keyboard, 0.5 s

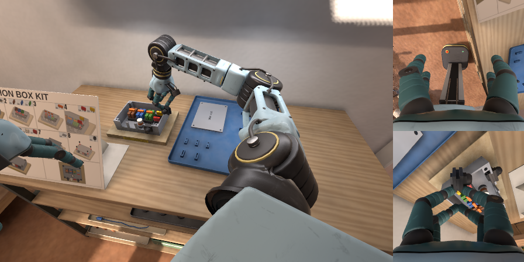R -138 413 566, -17 98 13, -72 -3 -69, 9, tips 18 -12 129, 19 13 129, -19 5 126, -19 -4 126. L -279 277 144, 0 100 0, 51 0 86, 112, tips 19 66 131, 19 -66 131, -19 -66 131, -19 66 131. Base. Head -59 45. Camera 543, 0 71 70, 100 0 0

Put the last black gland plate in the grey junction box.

R> a125 s27 i3 q24 j4 x9
